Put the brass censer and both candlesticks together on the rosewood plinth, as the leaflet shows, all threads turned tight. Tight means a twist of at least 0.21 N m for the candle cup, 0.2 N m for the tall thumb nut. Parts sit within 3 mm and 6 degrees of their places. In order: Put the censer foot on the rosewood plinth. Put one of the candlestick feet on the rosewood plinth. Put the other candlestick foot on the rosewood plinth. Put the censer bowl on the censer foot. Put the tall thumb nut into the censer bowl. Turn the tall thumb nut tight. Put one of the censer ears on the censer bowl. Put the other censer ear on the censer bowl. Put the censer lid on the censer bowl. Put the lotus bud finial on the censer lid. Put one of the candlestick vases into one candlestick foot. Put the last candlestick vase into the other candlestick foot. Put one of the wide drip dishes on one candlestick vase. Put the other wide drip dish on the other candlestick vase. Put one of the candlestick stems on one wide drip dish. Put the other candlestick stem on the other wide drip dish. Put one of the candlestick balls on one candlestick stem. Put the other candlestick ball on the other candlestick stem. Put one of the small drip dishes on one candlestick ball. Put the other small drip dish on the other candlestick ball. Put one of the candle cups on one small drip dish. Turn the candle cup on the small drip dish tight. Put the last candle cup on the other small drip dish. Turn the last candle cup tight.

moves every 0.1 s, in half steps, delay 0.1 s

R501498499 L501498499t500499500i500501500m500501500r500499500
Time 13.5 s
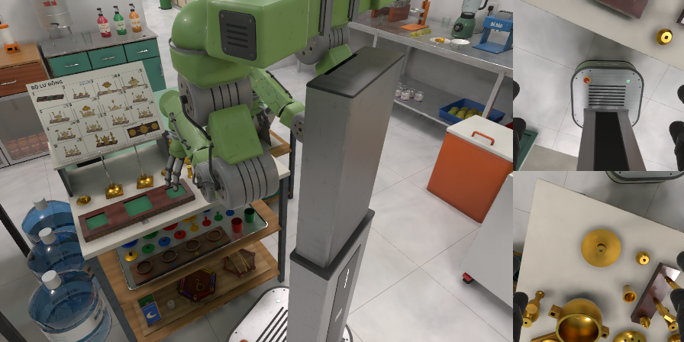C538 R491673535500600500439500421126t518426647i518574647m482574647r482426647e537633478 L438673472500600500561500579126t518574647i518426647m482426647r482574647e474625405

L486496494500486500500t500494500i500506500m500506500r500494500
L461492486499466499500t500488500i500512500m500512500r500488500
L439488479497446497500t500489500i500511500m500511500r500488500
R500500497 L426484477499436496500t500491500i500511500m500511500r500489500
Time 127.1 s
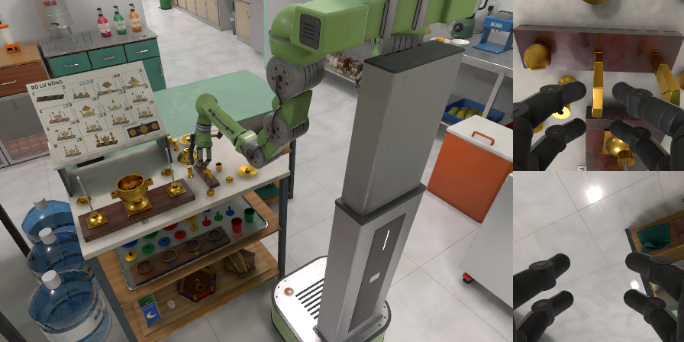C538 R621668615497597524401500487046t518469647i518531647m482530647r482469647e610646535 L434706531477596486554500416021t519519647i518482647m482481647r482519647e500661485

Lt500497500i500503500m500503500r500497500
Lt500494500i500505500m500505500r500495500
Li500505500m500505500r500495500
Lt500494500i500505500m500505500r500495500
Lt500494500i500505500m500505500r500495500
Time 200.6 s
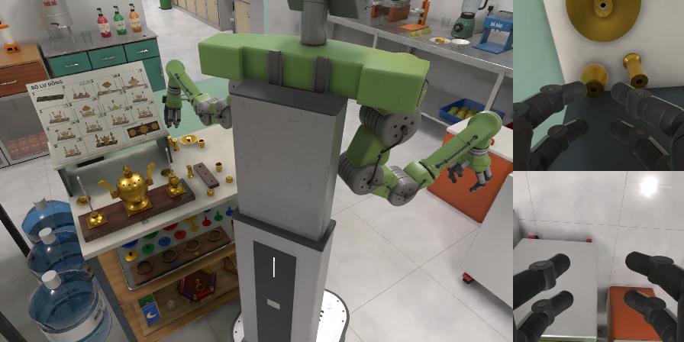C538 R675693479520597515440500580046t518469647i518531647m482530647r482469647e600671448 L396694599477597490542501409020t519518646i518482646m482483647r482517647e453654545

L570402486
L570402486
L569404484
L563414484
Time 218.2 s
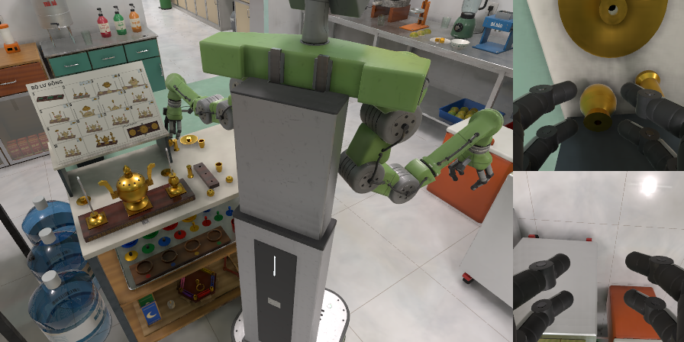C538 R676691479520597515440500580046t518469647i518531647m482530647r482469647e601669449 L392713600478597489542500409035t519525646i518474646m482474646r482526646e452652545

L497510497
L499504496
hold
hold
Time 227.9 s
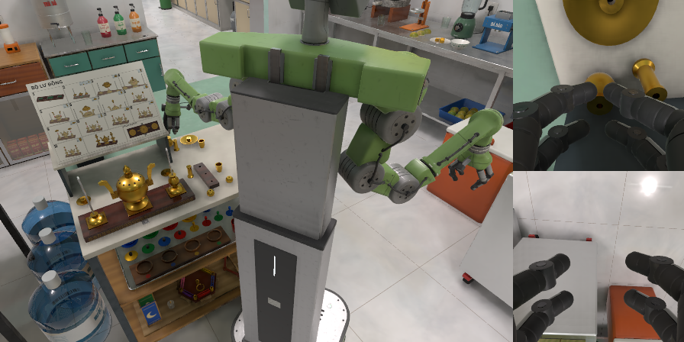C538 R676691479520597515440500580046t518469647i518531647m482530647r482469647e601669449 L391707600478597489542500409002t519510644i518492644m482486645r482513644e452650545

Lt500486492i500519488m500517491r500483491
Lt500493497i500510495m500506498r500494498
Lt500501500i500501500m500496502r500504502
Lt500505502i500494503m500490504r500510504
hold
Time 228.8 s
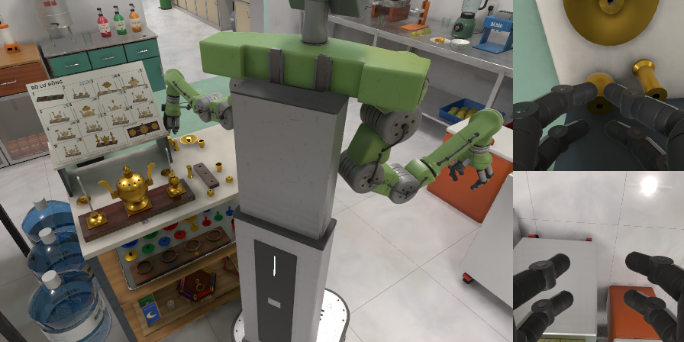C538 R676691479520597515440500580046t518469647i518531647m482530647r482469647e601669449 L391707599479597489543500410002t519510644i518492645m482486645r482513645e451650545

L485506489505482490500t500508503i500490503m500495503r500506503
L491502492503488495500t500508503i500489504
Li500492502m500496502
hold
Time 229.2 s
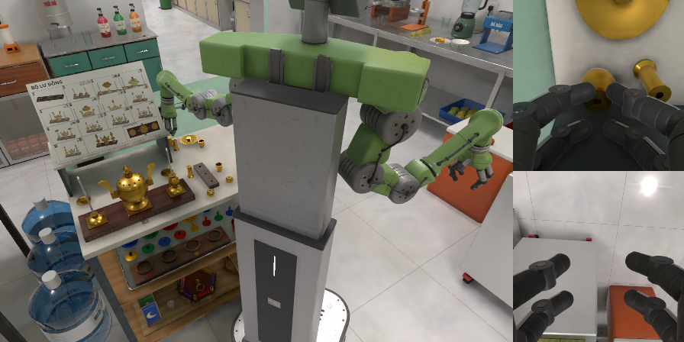C538 R676691479520597515440500580046t518469647i518531647m482530647r482469647e601669449 L388709598485598490554500416012t519515646i518487646m482486646r482514646e447647545

Li500499500
Lt500499500
L499506499500502500500
L496516498i500501500
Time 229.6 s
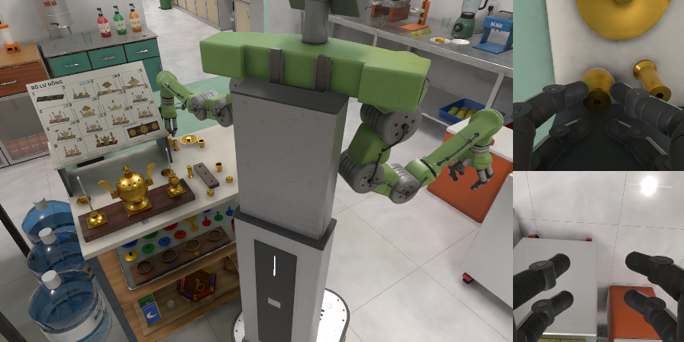C538 R676691479520597515440500580046t518469647i518531647m482530647r482469647e601669449 L388709598485598491554500416017t519516647i518484647m482485646r482515646e447648545

L495520497
L497520497
L499516496
L500512494
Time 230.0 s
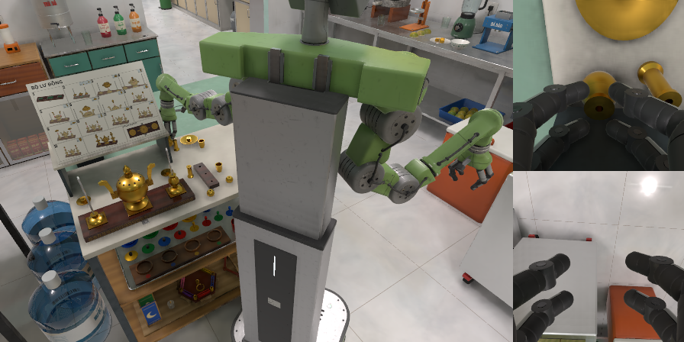C538 R676691479520597515440500580046t518469647i518531647m482530647r482469647e601669449 L387713598485598491553500415015t519515647i518485647m482485646r482515646e447647545

hold
L500500497
hold
Lt500495500i500505500m500504500r500496500
hold
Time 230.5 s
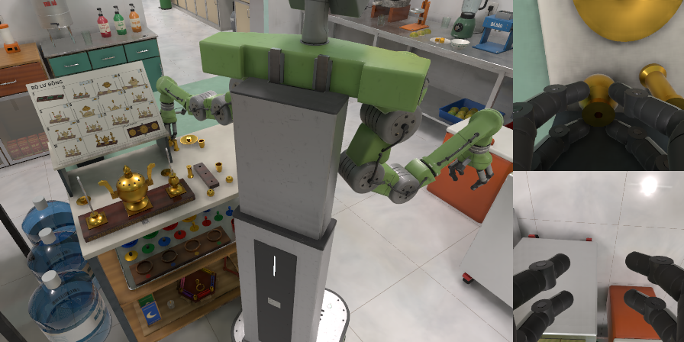C538 R676691479520597515440500580046t518469647i518531647m482530647r482469647e601669449 L387715597485598491553500415015t519515647i518485647m482485646r482515646e447648545

Lt500495500i500505500m500505500r500496500
Lt500500499i500500499m500505500r500496500
Lm500505500r500496500
Lt500501500i500499500m500500499r500495500
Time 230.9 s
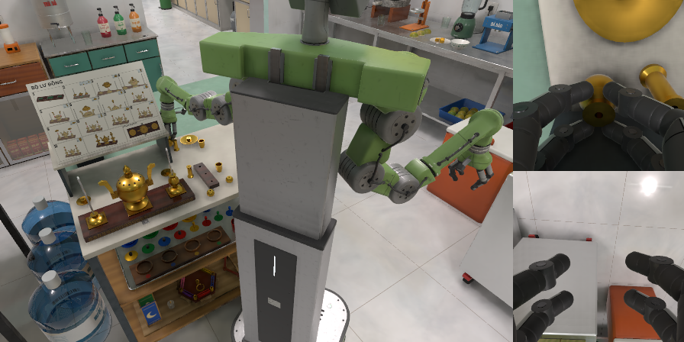C538 R676691479520597514440500580046t518469647i518531647m482530647r482469647e601669449 L387715598485598491553500415007t519511647i518488647m482489647r482511646e447648545

Lm500499499r500495500
Lt500496498i500507497m500509496r500492496
Lt500484492i500525487m500527486r500476486
Lt500474484i500539474m500540473r500463472
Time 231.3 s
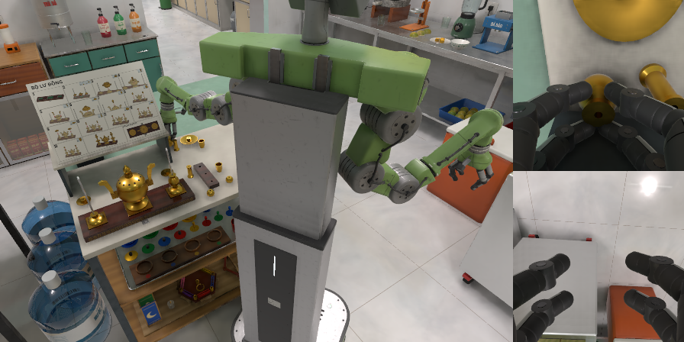C538 R676691479520597515440500580046t518469647i518531647m482530647r482469647e601669449 L387715597485598491553500415009t519511646i518487647m482490646r482507647e447648545

Lt500473482i500540471m500539469r500461468
Lt499477485i500535475m500536472r500461469
hold
Lt499503504i500498504m500498504r500499502
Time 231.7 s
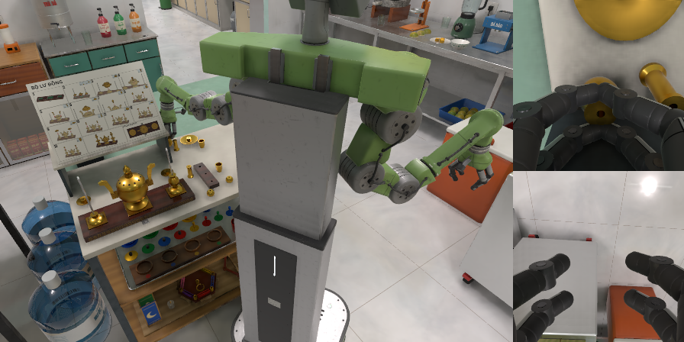C538 R676691479520597515440500580046t518469647i518531647m482530647r482469647e601669449 L387714597485598491553500415000t519505643i518495643m482498643r482505645e447648545

hold
L504500499t500501503i500499503r500499501
L504500499t500497501i500503501
L503498500t500487494i500518491m500518490r500482490
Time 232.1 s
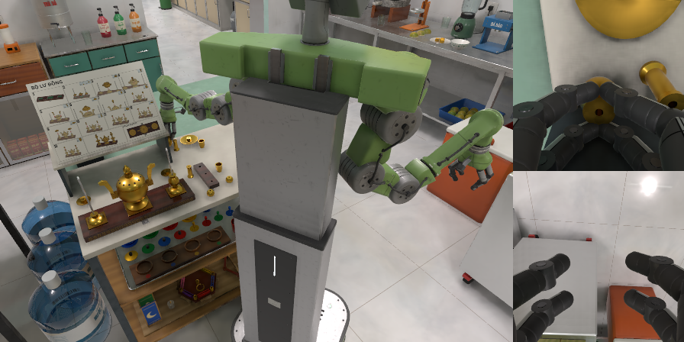C538 R676691479520597515440500580046t518469647i518531647m482530647r482469647e601669449 L387714597485598491553500415000t518508647i518493646m482497647r482504647e446648545

L501494499t500476485i500534478m500533477r500467477
L503492497t500472481i500539470m500537470r500461470
Lt499475484i500537474m500535473r500463473
L500492497t499478486i500534477m500533476r500466476
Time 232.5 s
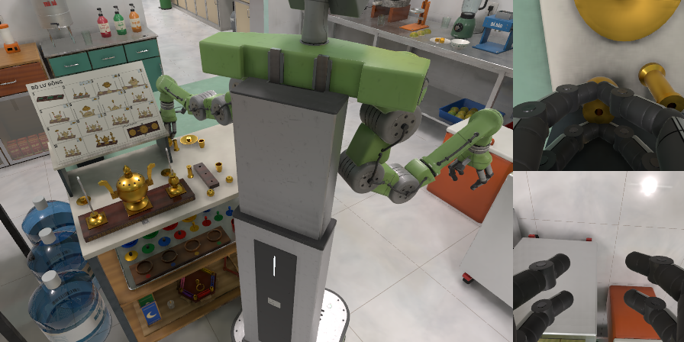C538 R676691480520597514440500580046t518469647i518531647m482530647r482469647e601669449 L387714598485598491553500415000t519502644i518496645m482497646r482504646e447648545

Lt498479485i500535474m500536472r500463472
Lt498477484i500540468m500539467r500460467
Lt498477484i500542465m500541465r500458465
L501498499
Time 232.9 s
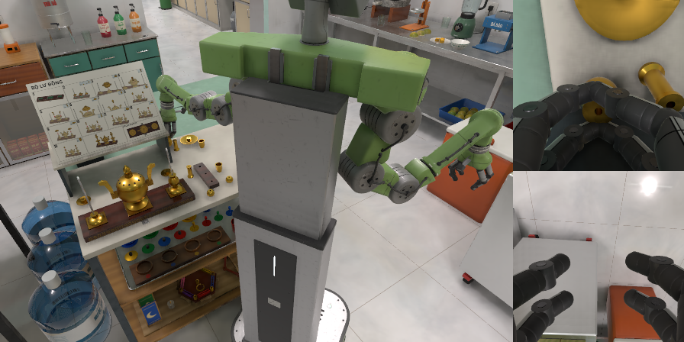C538 R676691479520597515440500580046t518469647i518531647m482530647r482469647e601669449 L387713598485598491553500415000t520498642i518494647m482497646r482504646e447648545

L503500500r500458466
L505502503t498480487i500541468m500538469r500461469
L507502505t498482488i500539470m500536472r500463472
L507502507t498481487i500541468m500538470r500461470
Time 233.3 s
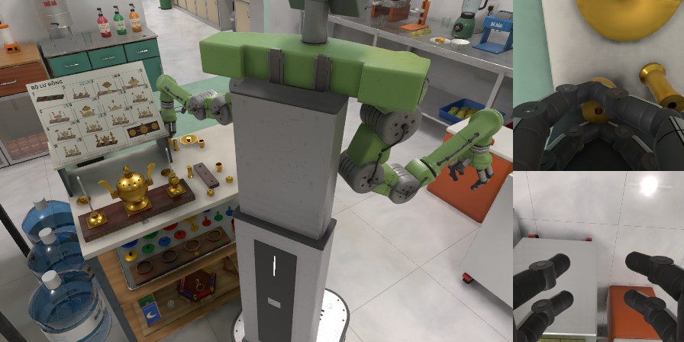C538 R676691479520597515440500580046t518469647i518531647m482530647r482469647e601669449 L387713598485598491553500415000t520498642i518493648m482498646r482504646e447647545

L505500506t498478485i500544464m500541466r500458466
Li500545463
hold
hold
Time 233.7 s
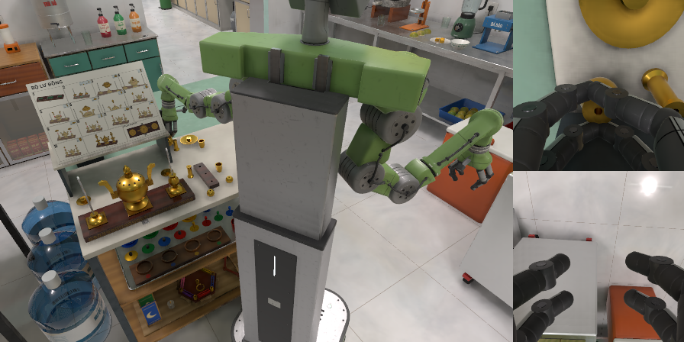C538 R676691480520597514440500580046t518469647i518531647m482530647r482469647e601669449 L388713600485598490553500415000t520498641i518492648m482497646r482504646e447646546

L504500499503500497500
L504500502
L505500503502500496500
L507500505
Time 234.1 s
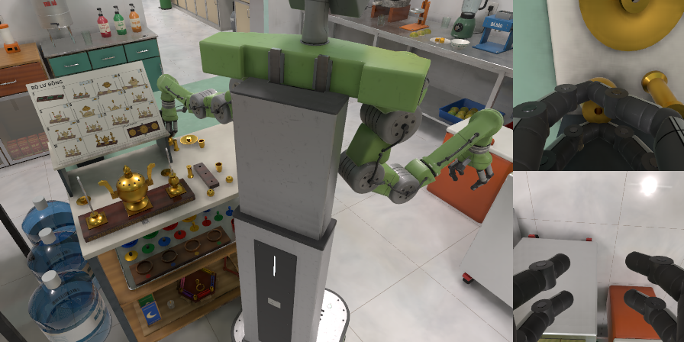C538 R676691479520597515440500580046t518469647i518531647m482530647r482469647e601669449 L389713600486599492553500415000t520497641i518492648m482497646r482504646e447647546

L507500505502500496500
L507500505
L504500504503500497500
L504500504
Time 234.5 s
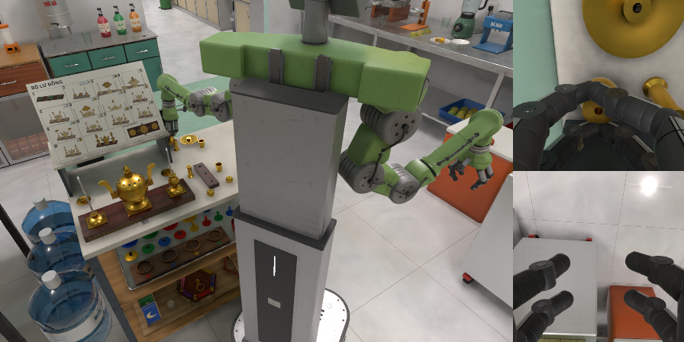C538 R676691479520597515440500580046t518469647i518531647m482530647r482469647e601669449 L390713601488599492553500415000t520497641i518492648m482497646r482504646e446645547

L504500502501500499500
hold
L501500499
hold
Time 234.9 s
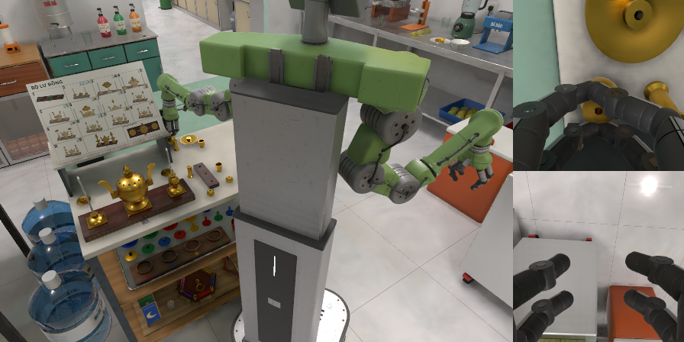C538 R676691479520597515440500580046t518469647i518531647m482530647r482469647e601669449 L390713602489599493553500415000t520497641i518492648m482498646r482504646e446644547

hold
L501500499501500499500
L503500503503500497500
L502500506503500495500
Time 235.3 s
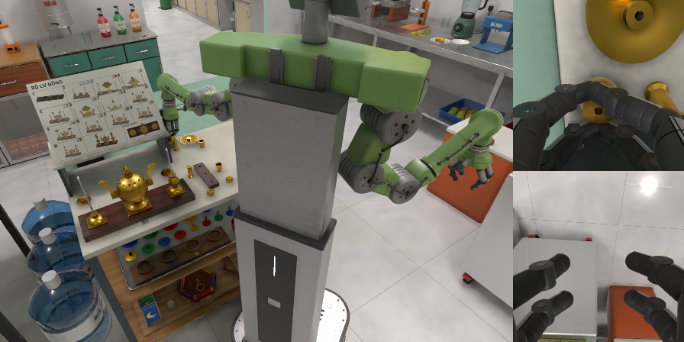C538 R676691479520597515440500580046t518469647i518531647m482530647r482469647e601669449 L390713603489599494553500415000t520497641i518492648m482497646r482504646e446644547

L501500504503500495500
L501500504503500495500
L502500506
L502500506504500496500
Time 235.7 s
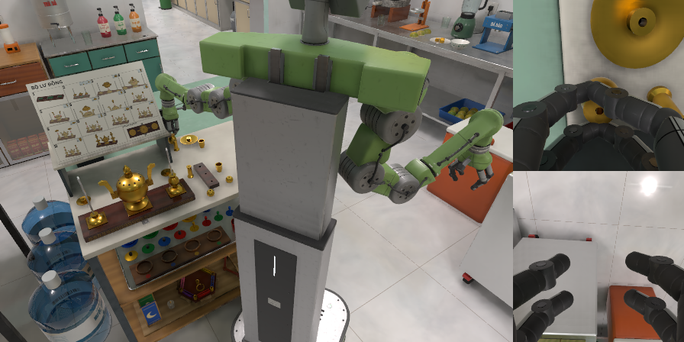C538 R676691479520597515440500580046t518469647i518531647m482530647r482469647e601669449 L390714604493600496553500415000t520497641i518492648m482497646r482504646e444642548

L504500504504500496500
L501500501
hold
Lt498481488i500542468m500538470r500461470
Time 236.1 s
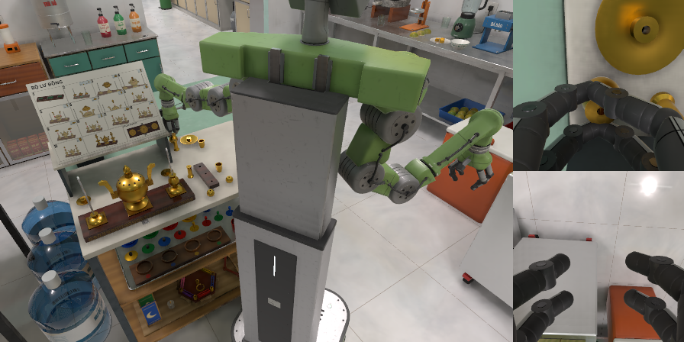C538 R676691479520597515440500580046t518469647i518531647m482530647r482469647e601669449 L391714605495600498553500415000t520497641i518492648m482497646r482504646e443640549

Lt498479485i500545463m500541465r500457465
Lt498480486i500544465m500540467r500458466
Lt499488492i500534475m500531477r500468477
Lt499505501i500511491m500507493r500492493
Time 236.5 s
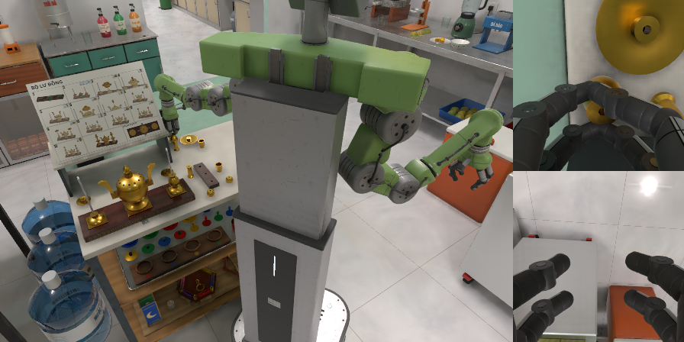C538 R676691479520597515440500580046t518469647i518531647m482530647r482469647e601669449 L391714605495600498553500415000t520498641i518492648m482496646r482505647e443640549

Lt499518505i500493498m500489500r500510500
Lt499518505i500491499m500487501r500512500
Lm500489502
Lt499509502i500495501r500508501
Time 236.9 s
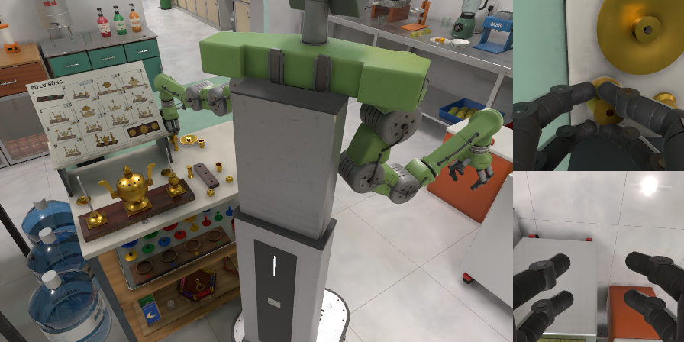C538 R676691479520597515440500580046t518469647i518531647m482530647r482469647e601669449 L391714606495600498553501415007t520510645i518488646m482489646r482511646e443640549

Lt498506501r500505501
L501496499t498508501i500497500m500497500r500506501
L501474499t498513501i500492500m500491500r500512501
L503452497497502503500t498517500i500488500m500488500r500517500
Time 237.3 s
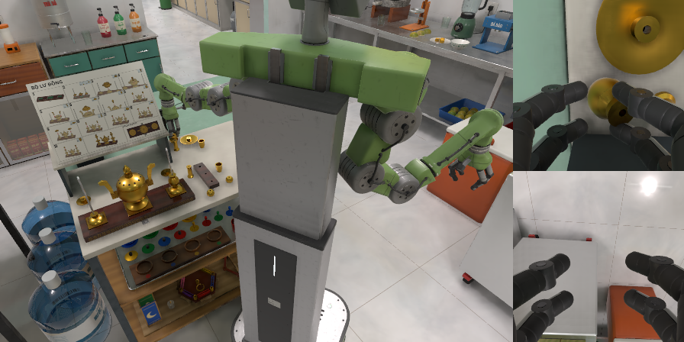C538 R676691479520597515440500580046t518469647i518531647m482530647r482469647e601669449 L391714605495600498553500415021t519520646i518483647m482483647r482519646e443640549

L507446499490510519500t499514499m500490500r500516499
L517456501482520534500t499507499r500511499
L526472499478524541500t501497500r500499500
L525476501479524546500t501493500r500494500
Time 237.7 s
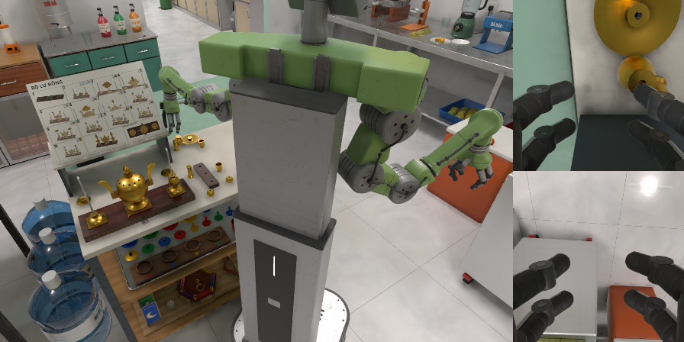C538 R676691479520597515440500580046t518469647i518531647m482530647r482469647e601669449 L392705606483598492547501412050t518537646i518471647m482471647r482536646e449644549

L527480500482522546500
L523484498483522544500r500496500
L507500496488516532500
L492518494493508517500t500499500
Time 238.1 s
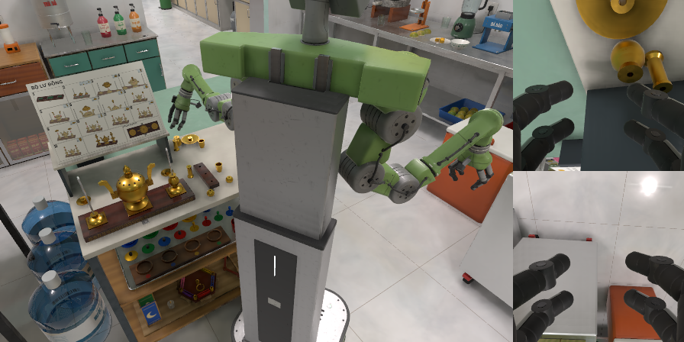C538 R676691480520597514440500580046t518469647i518531647m482530647r482469647e601669449 L396701606453587484532500405044t518531646i518471647m482471647r482531646e462653548

L489516494498504507500
L493508495
hold
hold
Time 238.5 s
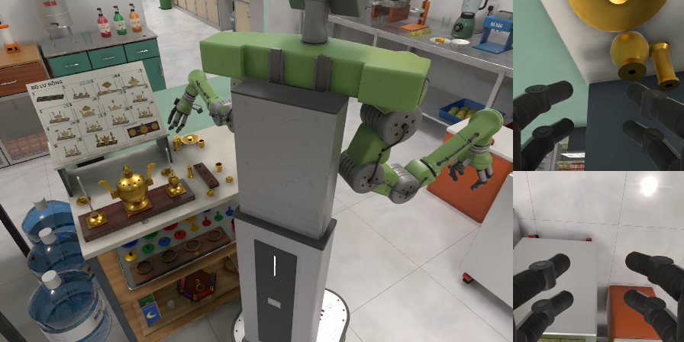C538 R676691479520597515440500580046t518469647i518531647m482530647r482469647e601669449 L395704605445582484528500404043t518530646i518471647m482471647r482530646e464656547

L512478484
L526458469
L540440451
L544428442
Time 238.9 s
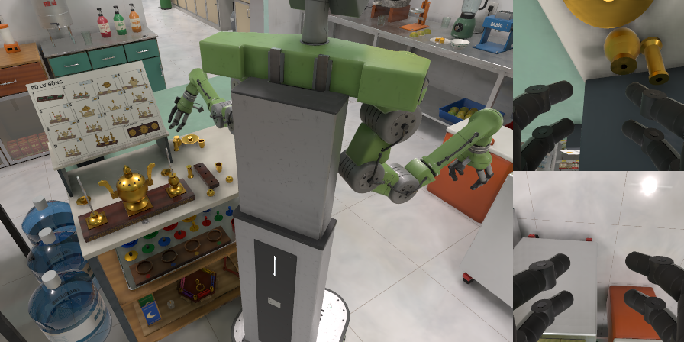C538 R676691480520597514440500580046t518469647i518531647m482530647r482469647e601669449 L397700603445582484528500404043t518530646i518471647m482471647r482530646e466658544

L550422436
L552420435
L552420438
L550422439
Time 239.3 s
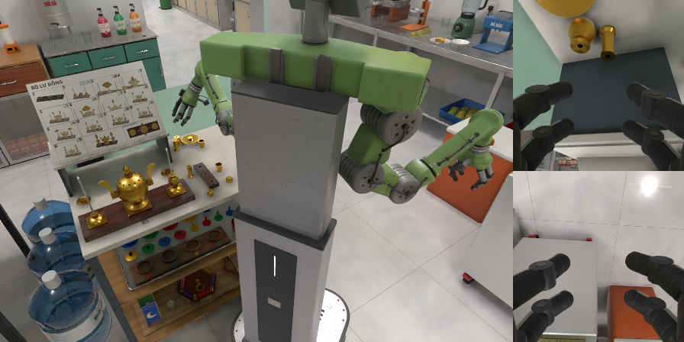C538 R676691479520597514440500580046t518469647i518531647m482530647r482469647e601669449 L407685591445582485527501404043t518530646i518471647m482471647r482530646e472661535

L544430444
L537440451
L528454462
L520466471
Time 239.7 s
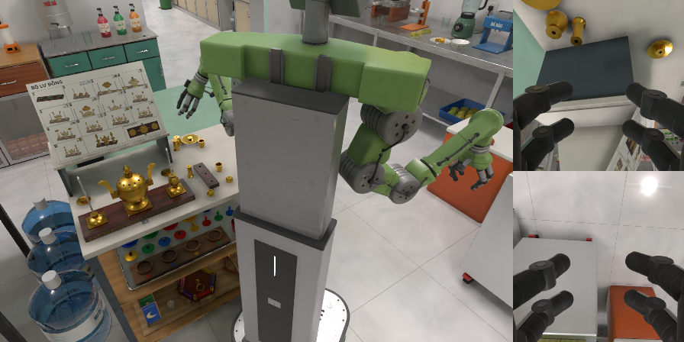C538 R676691479520597514440500580046t518469647i518531647m482530647r482469647e601669449 L416670581445582485527501404043t518530646i518471647m482471647r482530646e477657528

L512482484
Le505476493
Le502480496
hold
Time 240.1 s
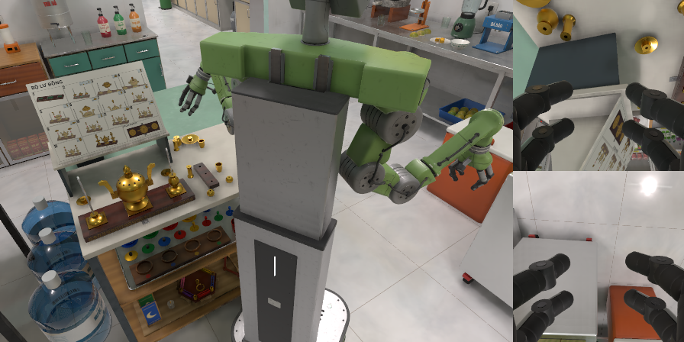C538 R676691479520597515440500580046t518469647i518531647m482530647r482469647e601669449 L419666577445582484528500404043t518530646i518471647m482470647r482530646e479653525

L499498499
hold
R499490499 L500488497
R499474499e500474500 L500472497e501470499
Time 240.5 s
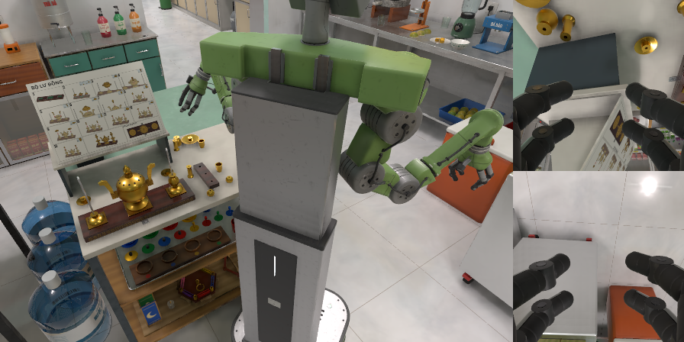C538 R676691479520597515440500580046t518469647i518531647m482530647r482469647e601669449 L419666577445582484528500404043t518530646i518471647m482471647r482530646e479652525

R500456497e500456500 L499456499e500452500
R500446497e500446500 L499444499e500444500
R500444497e503446500 L500444497e500446503
R499448499e501450501 L500446497e501450501
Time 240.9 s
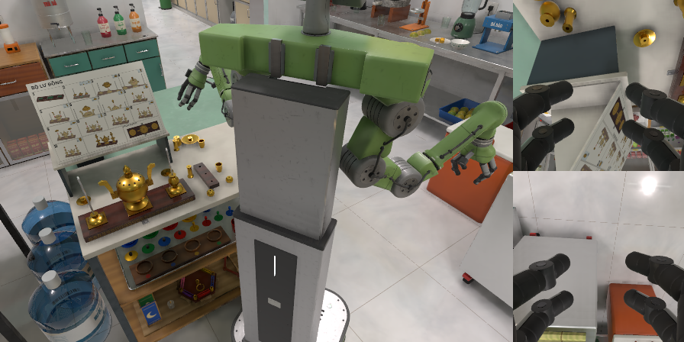C538 R676683479520597515440500580046t518469647i518531647m482530647r482469647e601662449 L419658577445582484528500404043t518530646i518471647m482471647r482530646e479644525

R500456497e500456500 L500456497e500456500
R500470497e497466500 L500468497e500464497
R500486497
R499496499e497494500 Le500496500
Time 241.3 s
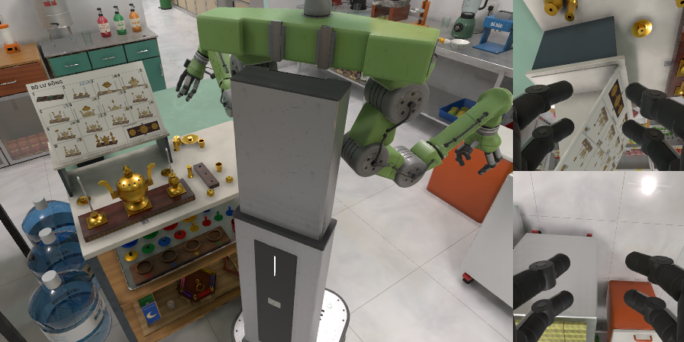C538 R676674479520597515440500580046t518469647i518531647m482530647r482469647e601652449 L419649577445582484528500404043t518530646i518471647m482470647r482530646e479634525

hold
hold
hold
B500500502
